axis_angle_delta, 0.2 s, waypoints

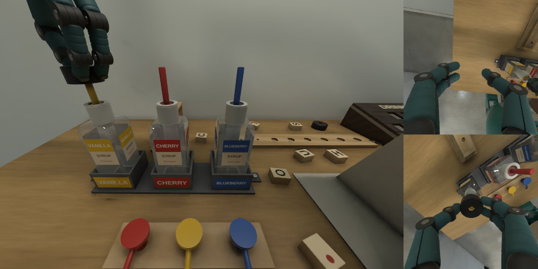R 392 161 208, -3 -4 -100, -51 -86 4, 33, tips 0 -25 145, 12 25 146, -12 25 146. L 440 368 259, 0 0 -100, 8 -100 0, 40, tips 0 29 145, 12 -28 147, -12 -28 146. Base. Head 0 30. Camera 192 0 218, 87 0 -50, 0 -100 0

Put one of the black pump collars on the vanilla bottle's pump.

right position: 0.0 -0.1 -0.6; gripper: 1.8; thumb: 0.0 2.1 -0.8; index: 0.0 -1.6 -0.5; middle: 0.0 -1.6 -0.5
left position: 0.0 0.0 0.0; gripper: 4.0; thumb: 0.0 0.0 0.0; index: 0.0 0.0 0.0; middle: 0.0 -0.1 0.0
head: -0.1 0.0
